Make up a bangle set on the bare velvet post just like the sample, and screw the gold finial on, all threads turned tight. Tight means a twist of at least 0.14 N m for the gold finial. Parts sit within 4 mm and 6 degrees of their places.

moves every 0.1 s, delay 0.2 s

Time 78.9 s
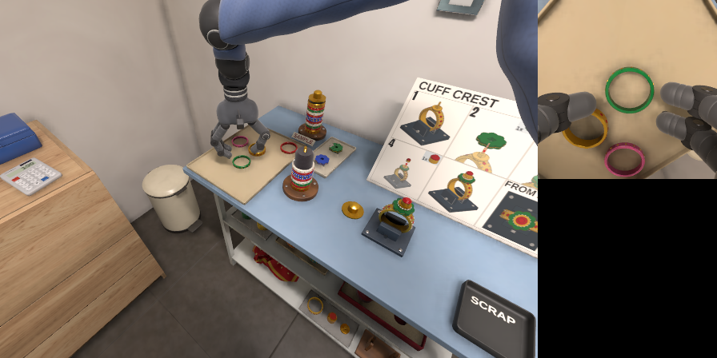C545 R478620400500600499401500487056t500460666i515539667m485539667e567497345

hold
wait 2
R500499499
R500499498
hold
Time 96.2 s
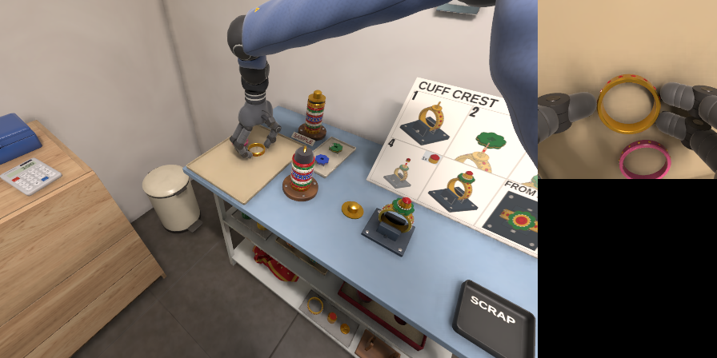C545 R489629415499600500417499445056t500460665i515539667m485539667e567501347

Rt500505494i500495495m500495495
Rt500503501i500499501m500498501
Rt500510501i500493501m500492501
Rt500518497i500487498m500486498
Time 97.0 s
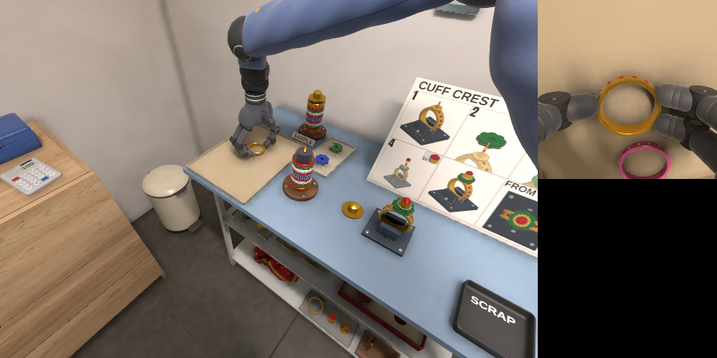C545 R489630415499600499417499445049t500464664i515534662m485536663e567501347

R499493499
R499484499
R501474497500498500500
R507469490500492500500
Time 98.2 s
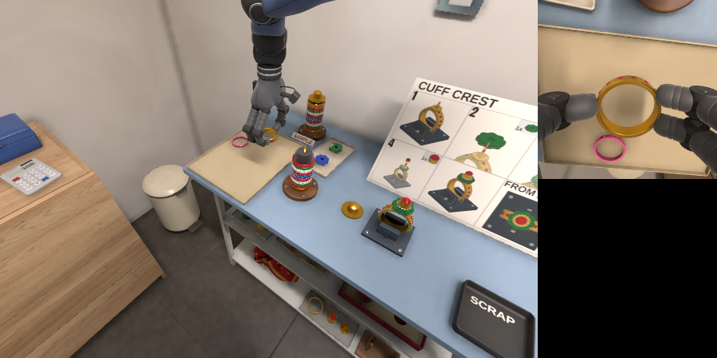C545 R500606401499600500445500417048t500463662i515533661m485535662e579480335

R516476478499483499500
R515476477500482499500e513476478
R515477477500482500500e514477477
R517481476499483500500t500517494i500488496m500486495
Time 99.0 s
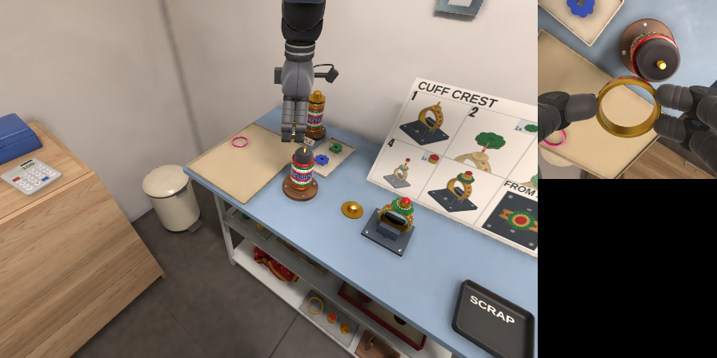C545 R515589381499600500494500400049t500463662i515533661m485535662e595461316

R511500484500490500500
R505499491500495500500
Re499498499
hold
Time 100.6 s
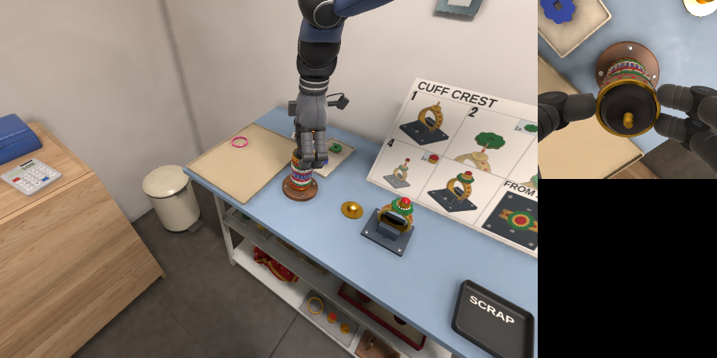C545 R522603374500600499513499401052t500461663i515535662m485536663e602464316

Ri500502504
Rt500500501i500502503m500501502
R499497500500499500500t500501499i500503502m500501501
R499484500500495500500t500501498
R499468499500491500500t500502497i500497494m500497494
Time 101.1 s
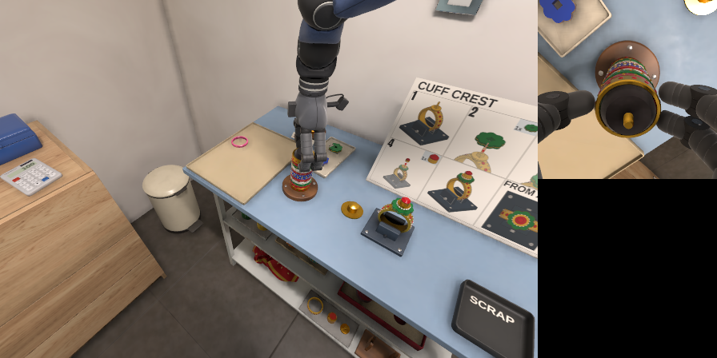C545 R522603374500600499513499401058t500458669i515538669m485539669e601464316

R499453498500487500500t500512491i500489491m500489491e496474477
R498445499500484500500t500511491m500489492e493470472
R499443499500483500500i500491496m500491496e492471471
R502448497500483499500t500502498m500495499
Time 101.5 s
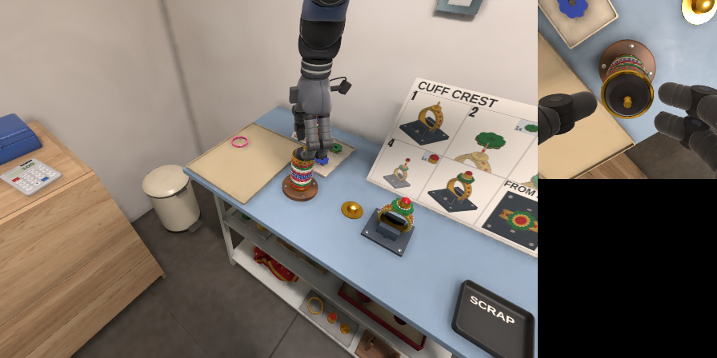C545 R522591373500600499525499403049t500463665i515535664m485535664e601457309

R510465492500482499500t500501500
R518484487500481500500t500502501
R523498485499481500500t500494503i500498499m500498499
R523506485499481500500t500502500i500499500m500499500
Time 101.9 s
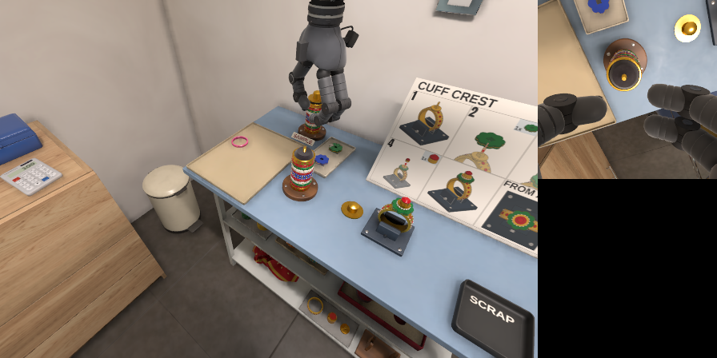C545 R524571372500600500549500413033t500470658i515526660m485526660e600446297

R518515487500480500500e512500492
R515522488500480500500
R513526490500481499500
R512527491500481499500
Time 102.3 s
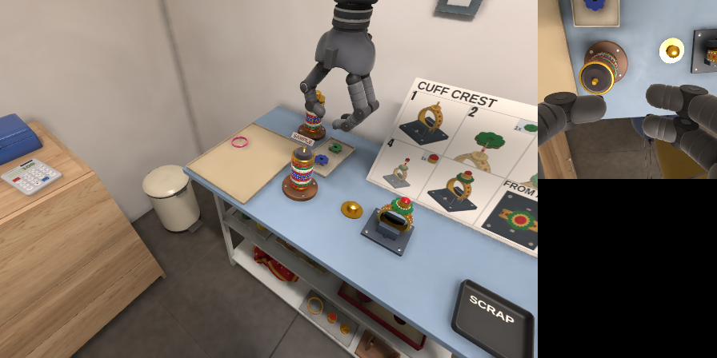C545 R533573367500600500572500431031t500471659i515525660m485525660e606444290

R512528491500481500500
R512527491500481500500
R512528490500481500500
R511527490500481500500e521521512
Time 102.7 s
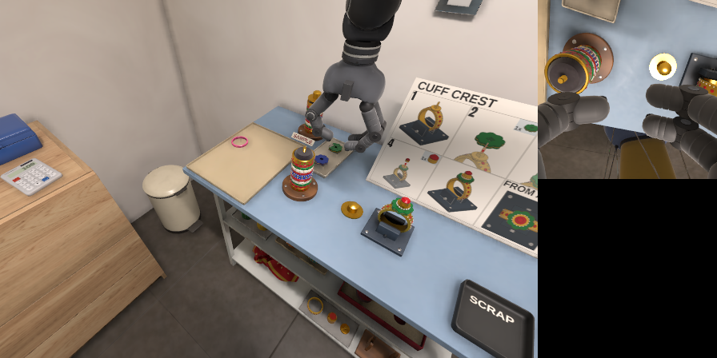C545 R539585363500600500589500455030t500473659i515525660m485525660e610447292

R512528491501481500500e524523512
R513528492501481500500e525526512
R512527491500480500500e525528513
R512527491500480500500e520524511
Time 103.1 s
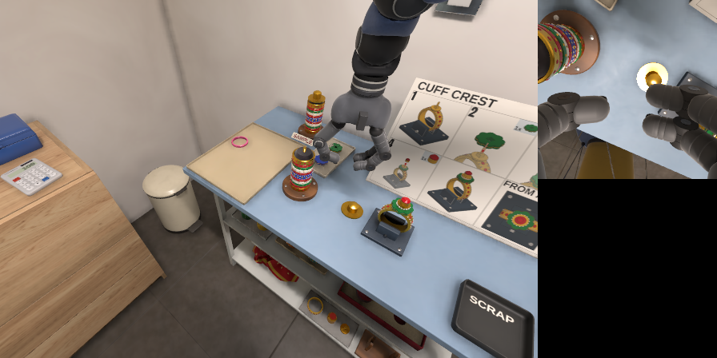C545 R545598359500600500598500482030t500473659i515525660m485525660e617454295

R511528491500481500500e516522511
R509528492500482500500e521530513
R507524494500485499500e518528512
R505517496501489500500e509517507
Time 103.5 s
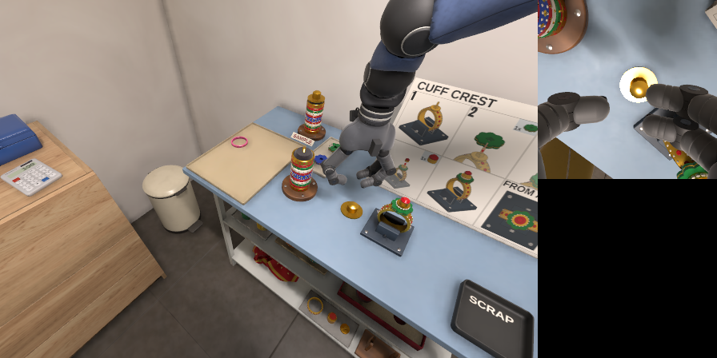C545 R550610355500600500599501511030t500473659i515525660m485525660e625464300

R501508497501494500500e504507503
hold
hold
hold
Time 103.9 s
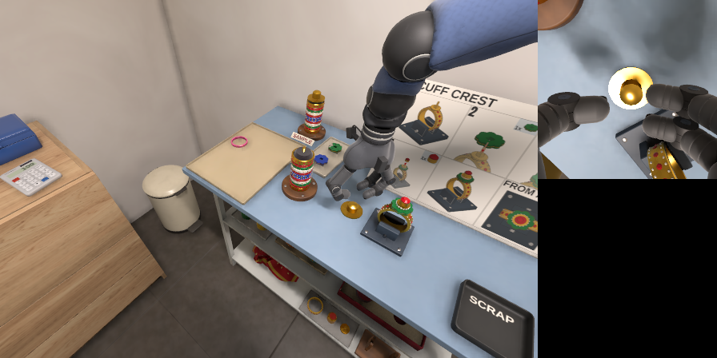C545 R552618353499600500596501528030t500473659i515525660m485525660e630471303

hold
hold
R502508499
R504517498e512523510
R503521498e517532513
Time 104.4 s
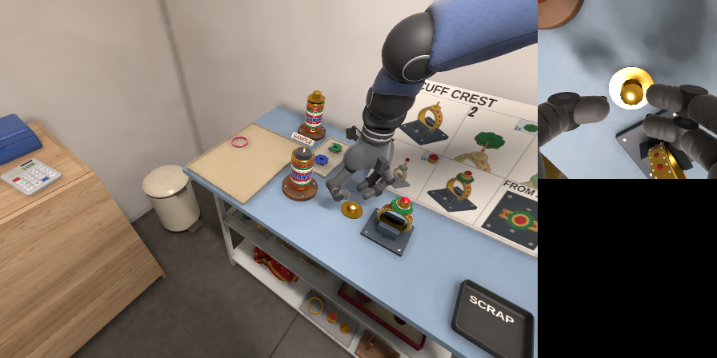C545 R553618353500600500596500528030t500473659i515525660m485525660e630471303

R501519499e511528512
R500516499
R498513499
R498507499
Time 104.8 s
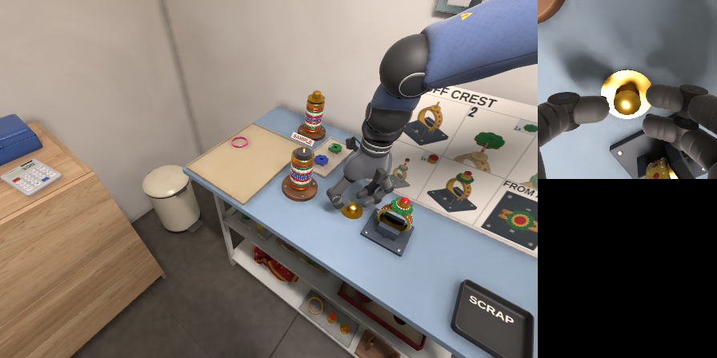C545 R554626353500600500596501528030t500473659i515525660m485525660e634481308

hold
hold
Rt500504500i500496500m500496500
Rt500512500i500489500m500489500
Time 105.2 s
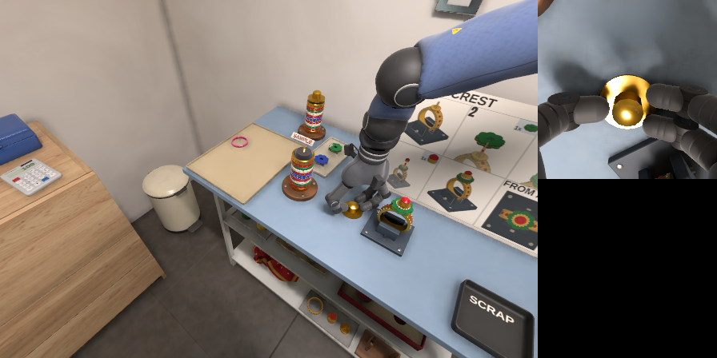C545 R554630353500600500596500528030t500473659i515525660m485525660e635484310

Rt500501499i500498499m500499499
Rt500502498i500498498m500498498
Rt500505496i500498497m500495496
Rt500504498i500498499m500496499
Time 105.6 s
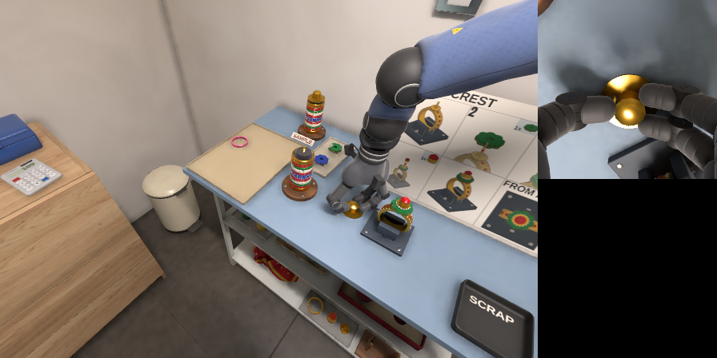C545 R554630353500600500596500528019t500478659i515519660m485521661e635484310

R499497499t500502499i500499500m500498500
R499486500i500499500m500497499
R497473501500498500500i500498499
R489460504500494500500t500504499i500496499m500495498
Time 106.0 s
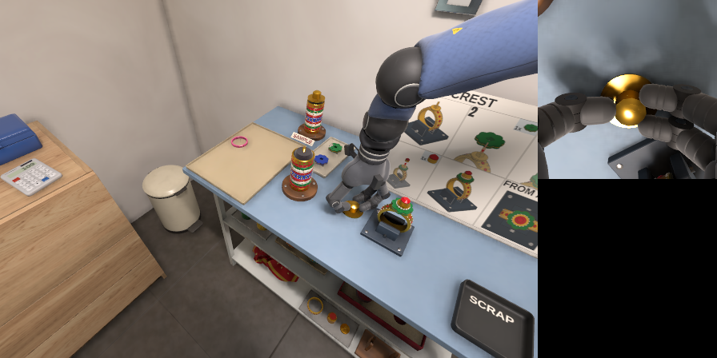C545 R554630353500600500596500528019t500479657i515519659m485521659e635484309

R481453508500489499500e484471490
R477450511499486499500t500505498i500496499m500494498e478468491
R475450512499485500500t500506498i500495499e478471491
R474450513500484500500t500507497i500495498m500493497e479473491
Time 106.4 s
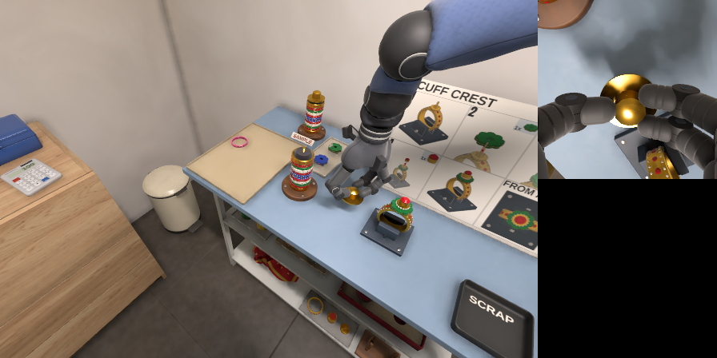C545 R550615355500600501593500536018t500479658i515519659m485520659e632475305

R473451513500484500500e476475493
R468456516500484500500t500507497i500494497m500492497e471478499
R465466518500483500500e468483505
R470486515500486500500
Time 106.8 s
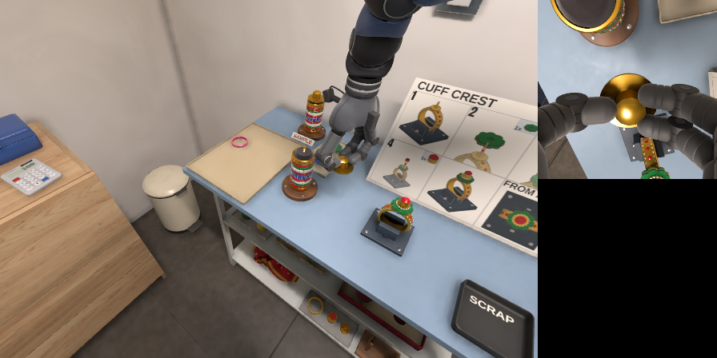C545 R540594361500600500582500557017t500479657i515518659m485520660e621462301

R479503510500490500500
R490507504500494500500
R496502501
hold
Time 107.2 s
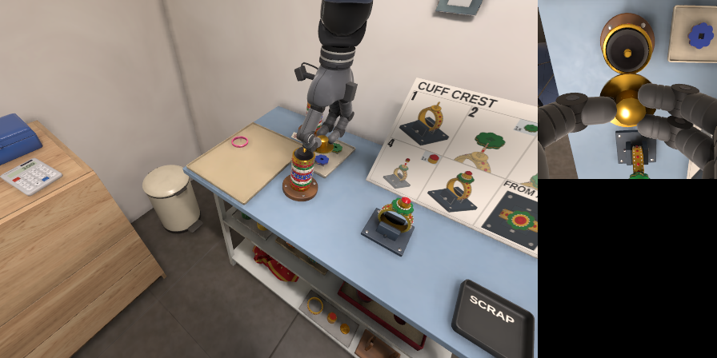C545 R529587367500600500569500572017t500479658i515518659m485520660e610457304

hold
hold
hold
hold
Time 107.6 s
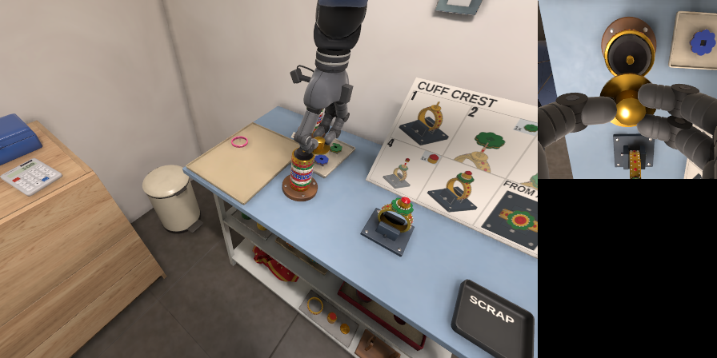C545 R528588367500600500568500574017t500479658i515518659m485520660e609458305

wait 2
R490500507501500498500
R481502513502500497500
R480504513502500497500
R486505510501500497500
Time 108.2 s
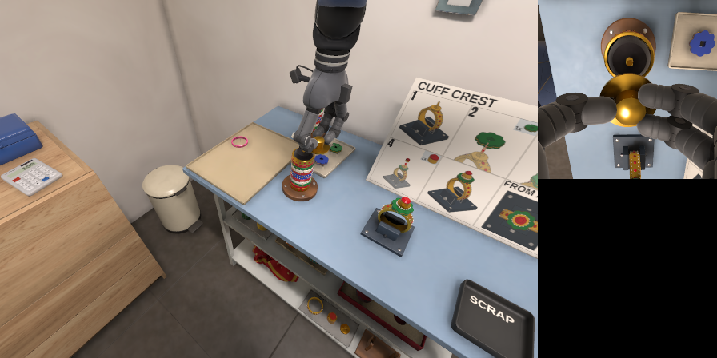C545 R526588369501600501568499574017t500479658i515518659m485520660e607458306

R493505505
R497506501
R499506499
R499506499501500500500t500504500i500495498m500494497
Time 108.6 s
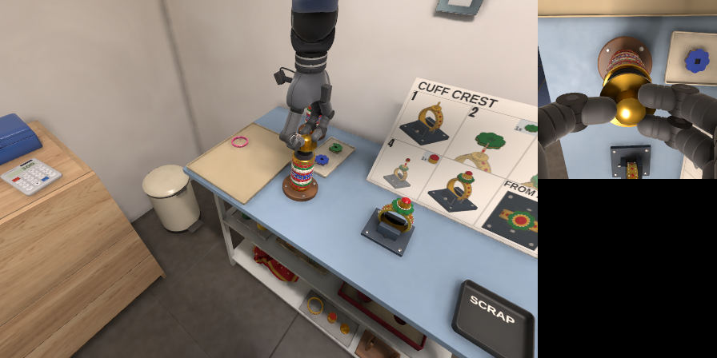C545 R521591373505600502567496574017t500479658i515518659m485520660e599458311

R499506499
R499506499t500504499
R499504499
R498501499
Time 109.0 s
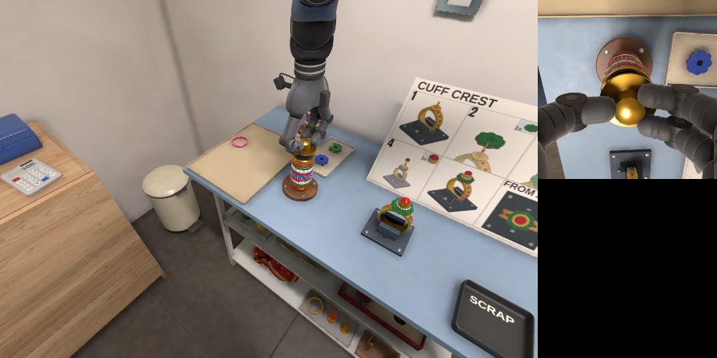C545 R521594373505600502568495574018t500479659i515518660m485520660e599460313

Rt500505498i500495497m500493496
Rt500506498i500494497m500492496
R498501499500501500500t500508496i500492496m500490495
R499500500500508501500t500513494i500488494m500486493
R499500500499514502500t500514494e507507503
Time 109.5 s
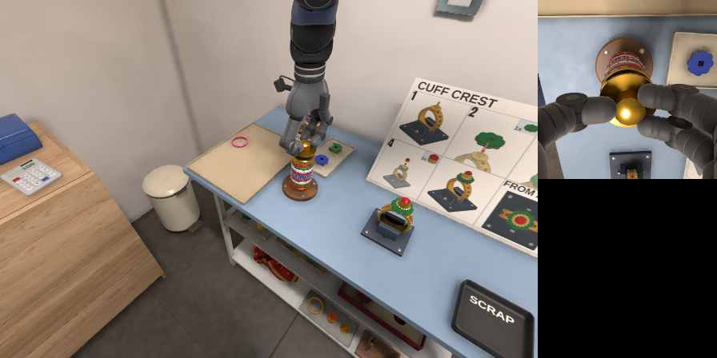C545 R521595373505600502568495573017t500479658i515518659m485520660e599460313

R499500500499517503500
R499500500499521504500t500514493
R499500500499532503500
R499500500499543501500
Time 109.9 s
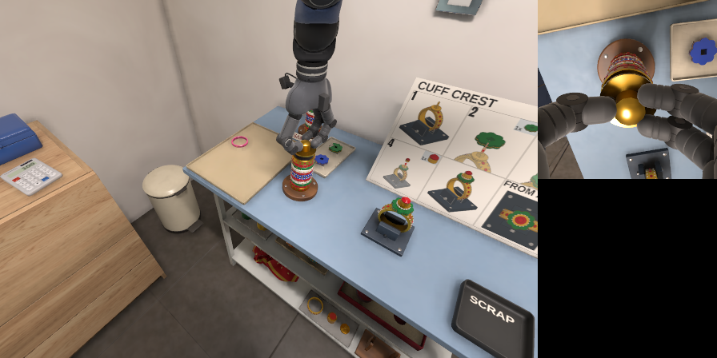C545 R521595374502600501581498558017t500479658i515518659m485520660e602462314

R499500500500549501500t500513494e510515508
R499500499500550501500
R499500499500550501500
R499500499500550500500e509516508
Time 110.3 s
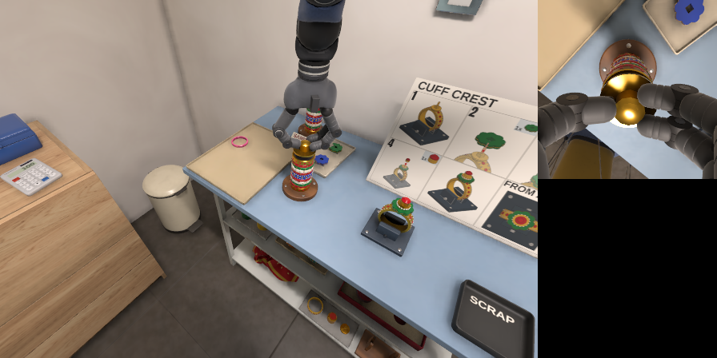C545 R521595374500600500600500499017t500479659i515518659m485520660e606468316

R498500498500550500500
R498500498500550500500i500489494m500487494e508515507
R498500498500550501500
R498500498500550500500e508514506
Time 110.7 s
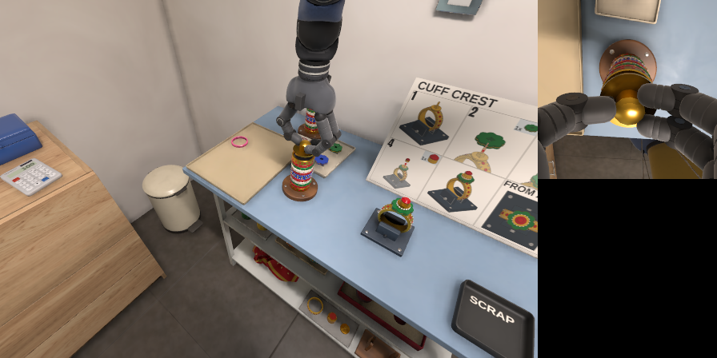C545 R521595374500600500574500432017t500479659i515518659m485520660e610473319

R497500498500550500500
R497500498501550500500
R497500498501550500500e506514506
R497500498500550500500
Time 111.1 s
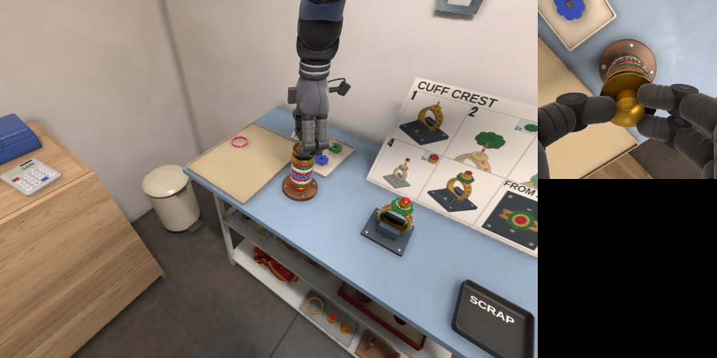C545 R521595374500600499509499400017t500479659i515518659m485520660e613479321

R496500498500550500500
R496500499500550500500e503513507
R496500499500550499500e501510506
R496500499500550499500e501511506
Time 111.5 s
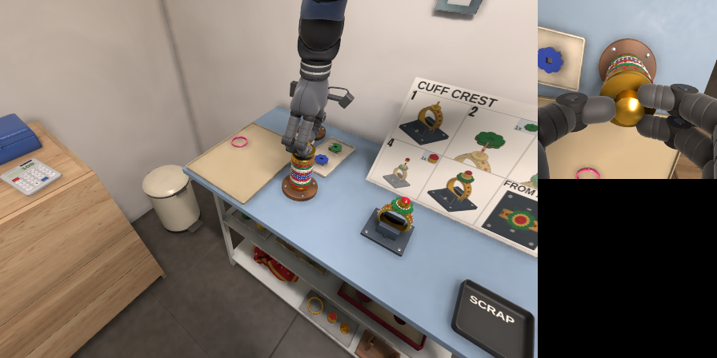C545 R521595374499600500440499420017t500479659i515518659m485519660e615484324

R496500500500550499500e502512506
R496500500500548500500e499502502
R496499500500547499500e496492498
R496499500500547499500e497497500
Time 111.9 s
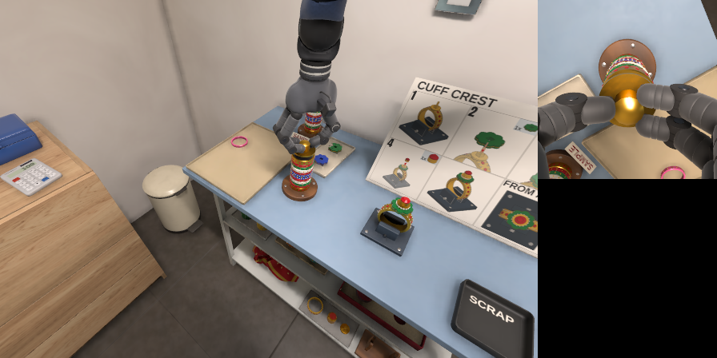C545 R521595373499600500402499481017t500479659i515517659m485519660e617488326

R496499501500549500500e501508504
R497499501500549500500i500491495m500489495e502511505
R497499501500547500500e497497500
R497499501500546499500t500508496i500495497m500494497e495492498
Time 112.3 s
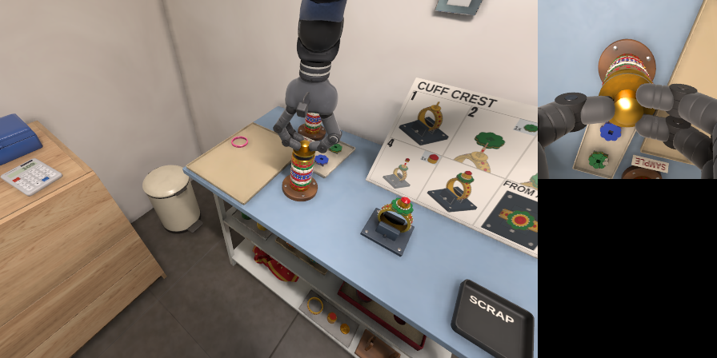C545 R521595373499600500413499550017t500478659i515517659m485518660e617488325

R497500501499548499500t500501500i500499500m500499500e498500501
R498500501499542500500t500499500i500501500m500501500
R498499500500524500500t500498500i500503500m500503500
Rt500497500i500505500m500505500
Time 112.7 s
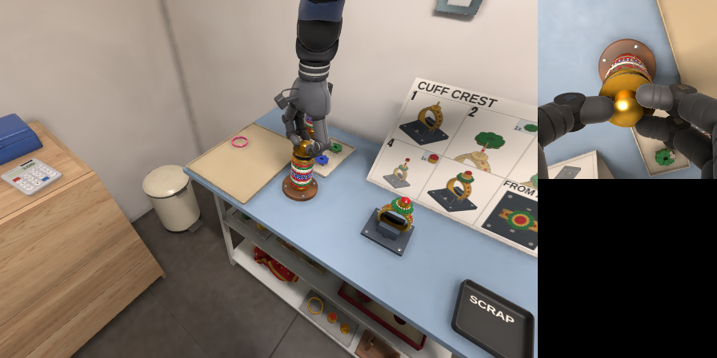C545 R521595374500600500465500594018t500477659i515517659m485518660e616487325

Rt500495500i500508500m500506500
hold
Rt500498499m500503500
Rt500501499
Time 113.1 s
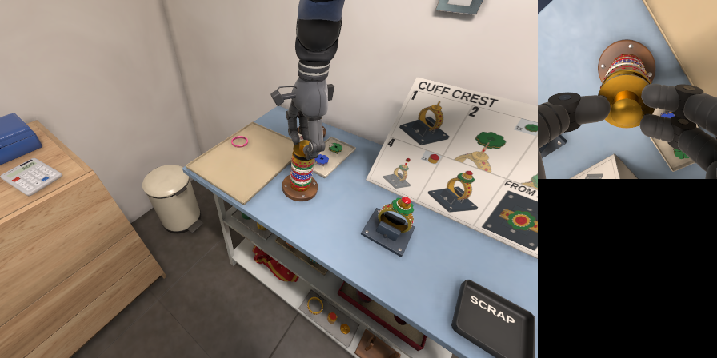C545 R521595373500600500477500597028t500472659i515523659m485524660e616488326

R500499499
Rt500501500
hold
hold
R499499499500480500500
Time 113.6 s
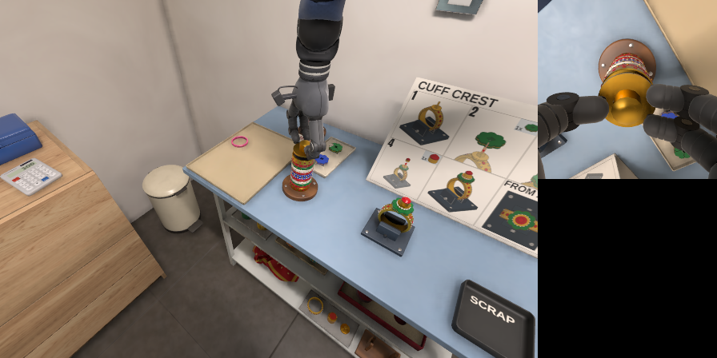C545 R521595373500600500477500597031t500472658i515525659m485526660e616488325

R499499499500460500500e498492497
R499499499500452500500
R498498499500451500500e497490495
R499499499500451500500
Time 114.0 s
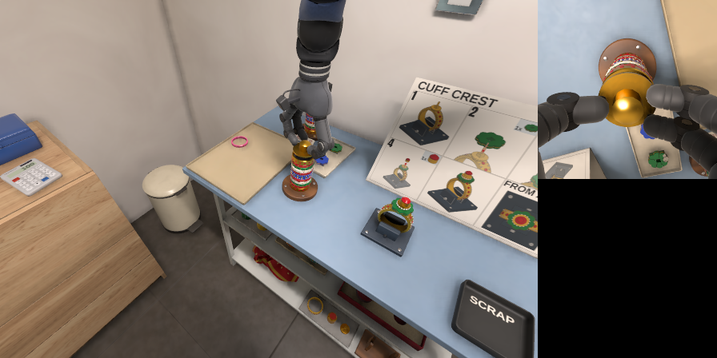C545 R521595373500600500443500582031t500472658i515525659m485526660e616487325

R499498500500451500500e496490495
R499499500500451500500
R498499499500452500500e496489496
R498499499500452500500
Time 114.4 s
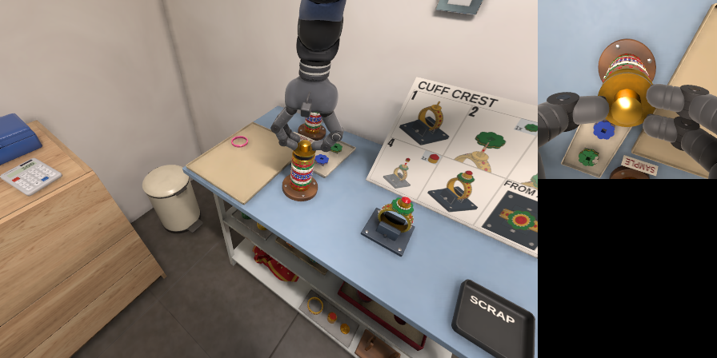C545 R521595374500600500403500523031t500472658i515526659m485526660e614482323

R499498499500451500500e495489495
R499499499500451500500
R499499499501451500500e495489494
R499499500501452500500
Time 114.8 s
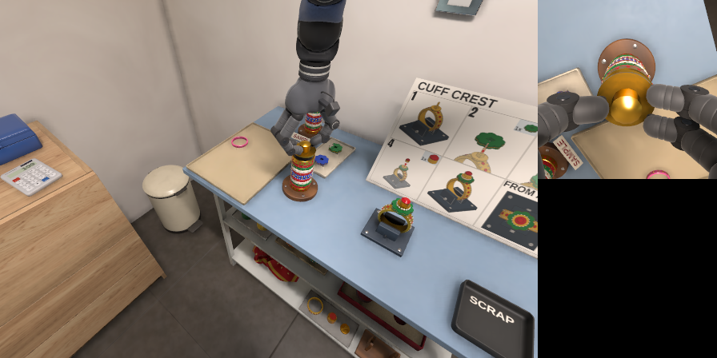C545 R521595373500600499412500453031t500472658i515526659m485526660e612477320

R499498500500452500500e494489494
R499499500500451500500
R498498499500451500500e493488494
R498499499500452500500
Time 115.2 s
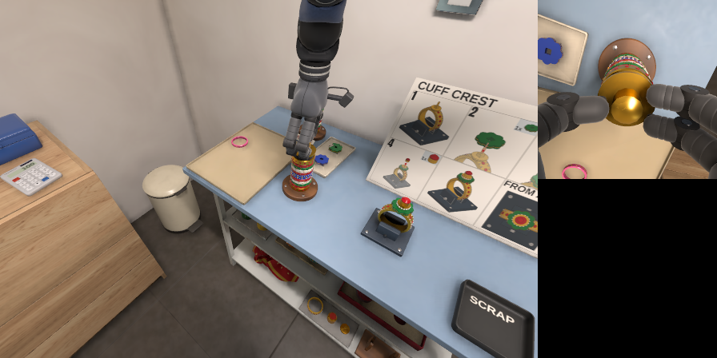C545 R521595374500600500465500406031t500472658i515526659m485526660e609471318

R499499499501452500500e492488494
R499499499500451500500
R499498499500451500500
R499498500500451500500e491488493
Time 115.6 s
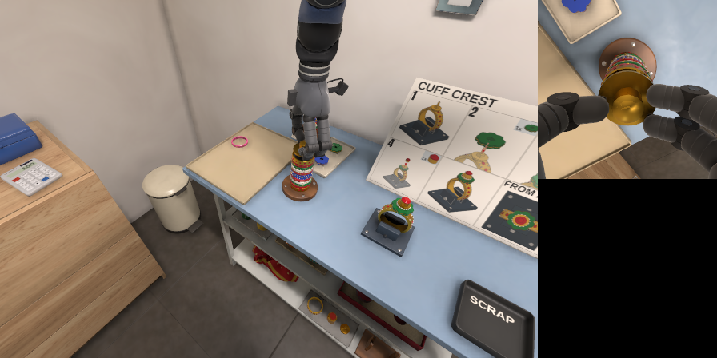C545 R521595373500600500536500407031t500472658i515526659m485526660e606466315

R499499500500450500500
R498499499501450500500
R499499499500450500500e490488493
R499498499500449500500t500503500i500497500m500497500
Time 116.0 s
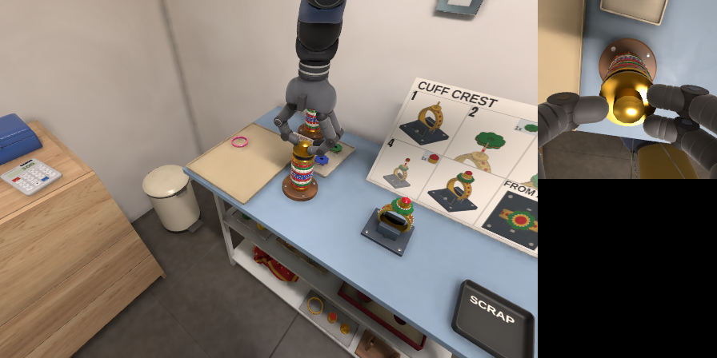C545 R521595374500600500589500455031t500472658i515526659m485526660e601460312

R499498500500449500500t500510500i500491500m500495500e488487492
R499499499500450500500t500505500i500496500
R499499499500464500500t500499500i500496500m500495500
R500499499500484500500i500496500m500495500
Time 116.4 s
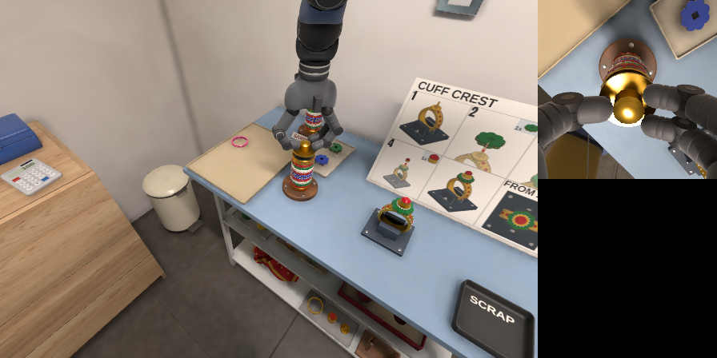C545 R521595374500600500596500529022t500477659i515521660m485523660e596454309

Ri500500501m500495500
Rt500504498i500498499m500498499
Rt500510495i500494496m500495496
Ri500494497
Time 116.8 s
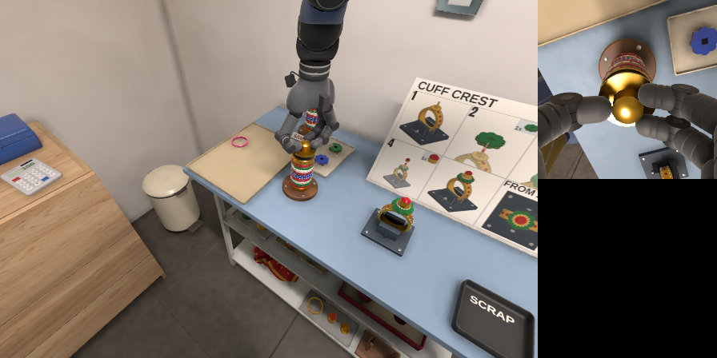C545 R521595374500600500586500550021t500475659i515519660m485518660e593452307

R498499500t500507497m500495497
R497498500t500508496i500493497m500493497
Rt500510495i500492496m500492496
Rt500512494i500490495m500490495
Rt500513493i500489494m500489494
Rt500514493i500488494m500488494
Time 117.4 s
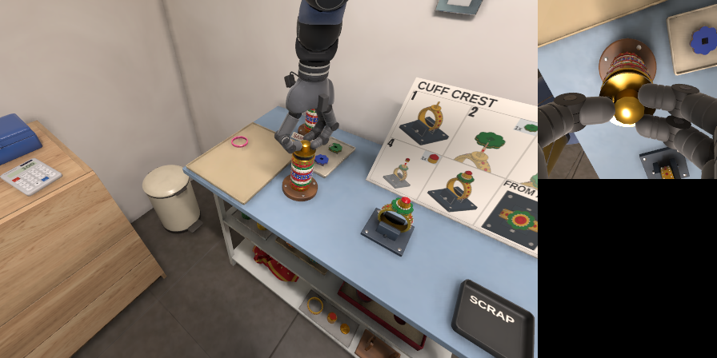C545 R521595373500600500587500550018t500478658i515518659m485519660e593452307

R497499500500506501500t500513493
R497499500500525501500e508507505
R498499500500542501500
R498499500500550500500
R498499499500551500500
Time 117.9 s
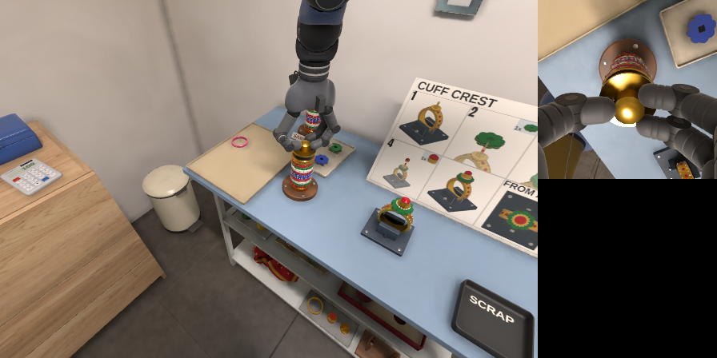C545 R521595374500600500596500528017t500479658i515519659m485519660e594453308

R497499499500551501500e514516509
R497499499500552501500
R498499499500552501500
R497499499500551501500t500512494i500488494m500489494e513516509
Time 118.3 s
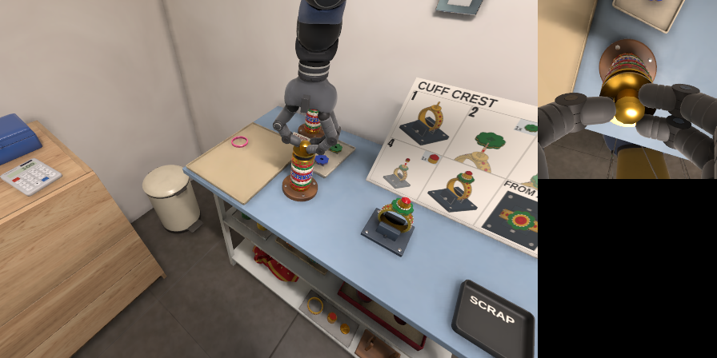C545 R521595374500600500589500455017t500479658i515519660m485519660e600459311

R497499499500551500500
R497499498500551500500
R497499498500551500500e511516508
R497499498501551500500
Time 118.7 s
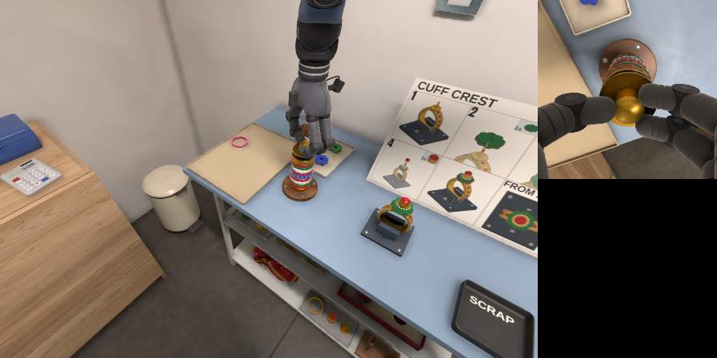C545 R521595374500600500535499406017t500478658i515519659m485518660e604465315

R497499498501551500500e509515508
R497499498501551500500
R496499499500550500500e507514507
R496499499500549500500e506513507
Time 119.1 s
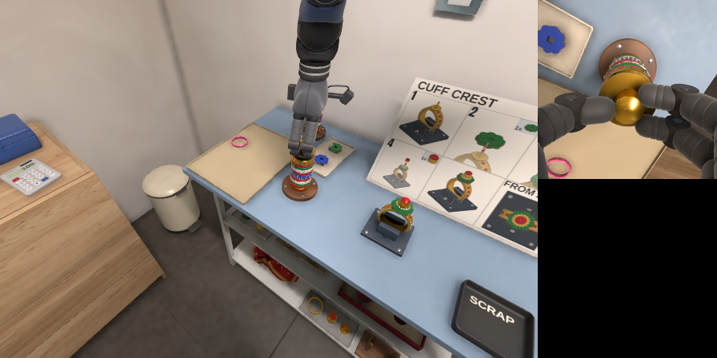C545 R521595373500600500461500408017t500478658i515518659m485518660e608471317

R496499499500549500500e506514507
R496499499500549500500e506514507
R497499499501549499500e505514507
R496499499500549499500
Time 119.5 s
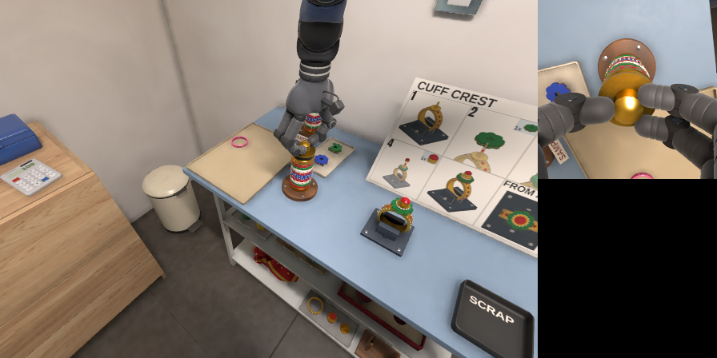C545 R521595373499600499410499456017t500478658i515518659m485518659e611476320

R496499499500549499500e503513507
R497499499500549499500i500491495m500491495e503511506
R497499499500549499500
R497499499500549500500e503512506
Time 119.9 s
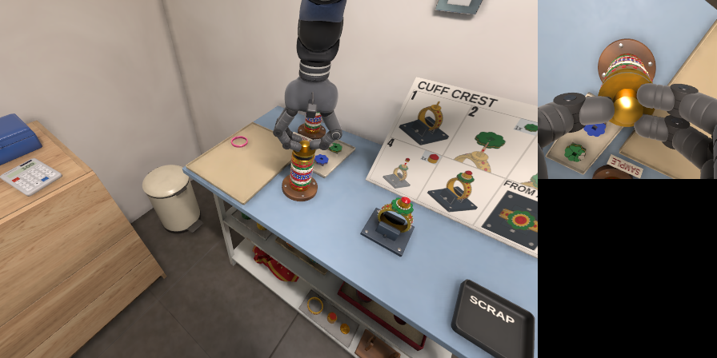C545 R521595373500600500404500527017t500477658i515517659m485518659e614481322

R497499499500549500500t500506497i500495497m500495497
R497499499500549499500t500499500i500499500m500499500
R497499499499543499500t500498500i500501500m500501500e501510506
R497499500499525500500t500497500i500503500m500503500
